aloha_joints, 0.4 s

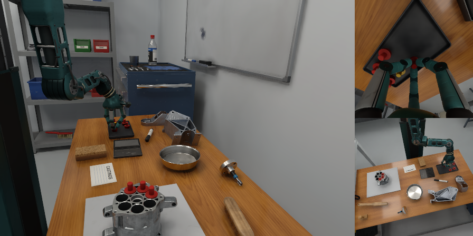R joints -75 -1 95 -33 -70 -123, 222 312 34, 0 0 -100, -92 -39 0, 12, tips 0 -14 152, 12 7 153, -13 7 152. Torso joints 708. Base. Camera 332 -762 427, 18 93 -31, 98 -17 3
[-1.308, -0.012, 1.657, -0.570, -1.225, -2.155, 0.08, 0.000, -0.014, 0.152, 0.012, 0.007, 0.153, -0.013, 0.007, 0.152, 0.708, 0.000, 0.000, 0.000]

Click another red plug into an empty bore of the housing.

[-1.308, -0.014, 1.713, -0.560, -1.271, -2.185, 0.00, 0.000, 0.002, 0.144, -0.007, -0.004, 0.140, 0.007, -0.004, 0.140, 0.708, 0.000, 0.000, 0.000]
